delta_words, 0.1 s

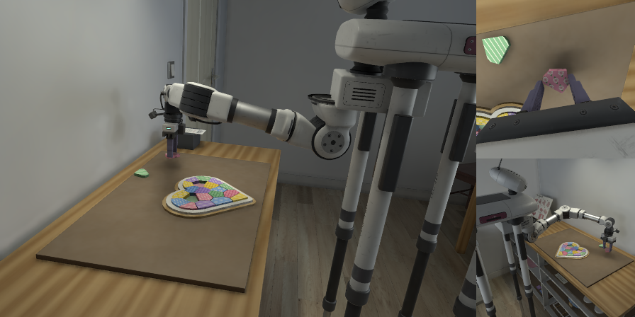R -222 437 1271, -1 100 0, 9 0 100, 48. Base. Camera 1332, 2 33 94, 100 -7 0

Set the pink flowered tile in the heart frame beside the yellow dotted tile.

R right 35 near 51 ccw 11 close 5 B500500500
